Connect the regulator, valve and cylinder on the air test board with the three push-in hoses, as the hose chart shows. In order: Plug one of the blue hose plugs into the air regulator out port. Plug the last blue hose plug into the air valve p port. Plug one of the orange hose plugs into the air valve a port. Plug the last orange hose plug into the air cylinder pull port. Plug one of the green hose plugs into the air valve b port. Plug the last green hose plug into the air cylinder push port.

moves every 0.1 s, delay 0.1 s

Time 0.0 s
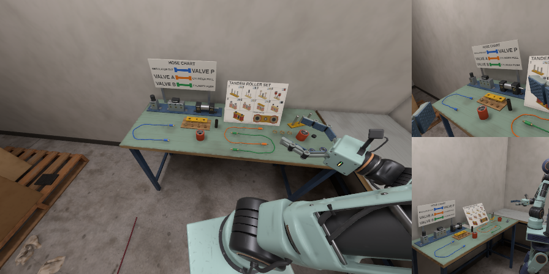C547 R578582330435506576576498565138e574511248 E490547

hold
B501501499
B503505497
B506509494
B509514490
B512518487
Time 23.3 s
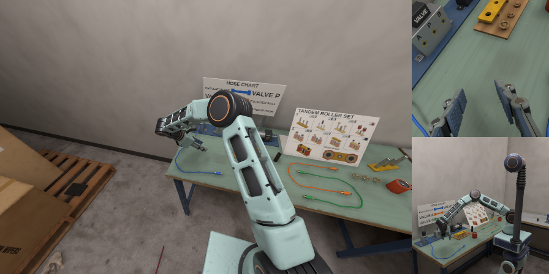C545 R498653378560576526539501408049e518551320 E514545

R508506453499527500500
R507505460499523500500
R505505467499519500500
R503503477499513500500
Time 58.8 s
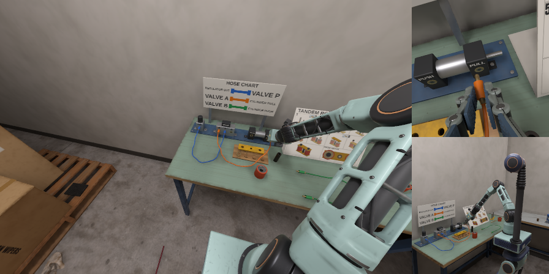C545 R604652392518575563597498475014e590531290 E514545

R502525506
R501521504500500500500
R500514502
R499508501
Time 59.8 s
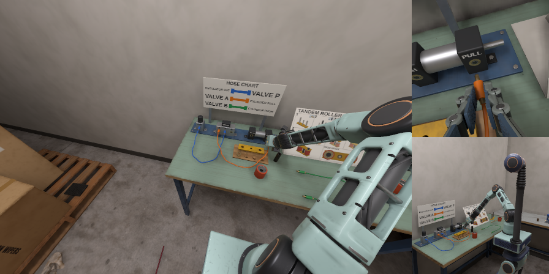C545 R605663395517575563597499475014e599543294 E514545

R503498507501500500500
R503498509
R503498508501500501500
R503498507
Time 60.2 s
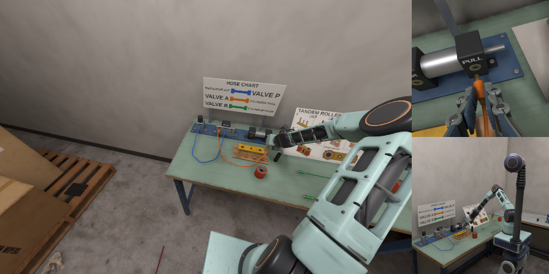C545 R606663397517575564597499475014e598544295 E514545

R502499506
R502500506
R502500507
R501500508
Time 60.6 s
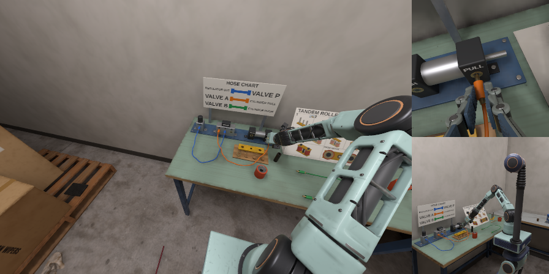C545 R607662400516575564597500475014e597544296 E514545

R502499511
R502498513501500499500
R502498514502500499500
R502497516
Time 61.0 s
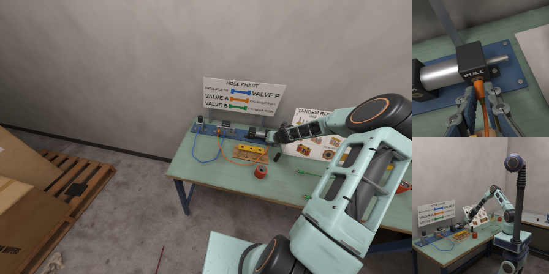C545 R608662403516575564597500475014e594544300 E514545

R503496518503500499500
R503496519
R503496518
R503495517502499499500
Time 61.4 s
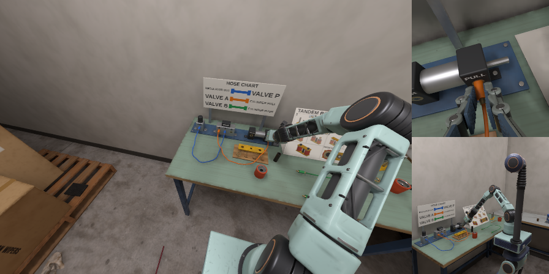C545 R608662404516576563597500475014e593544302 E514545

R503493518501499499500
R503495518503499498500
R503496518507500497500
R503498517508499498500
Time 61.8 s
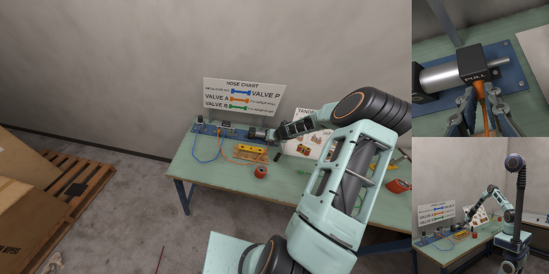C545 R608662404516577561597500475014e589543304 E514545

R502499516507499498500
R502499511
R502499506501500500500
R501499502499500501500
